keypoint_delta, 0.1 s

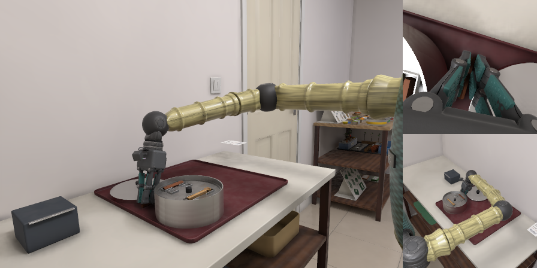R -180 329 779, -13 95 -29, -74 10 66, 10. Base. Camera 361, -1 17 99, 100 4 0

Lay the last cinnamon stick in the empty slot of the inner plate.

R500477500496501503503500498 B500500500
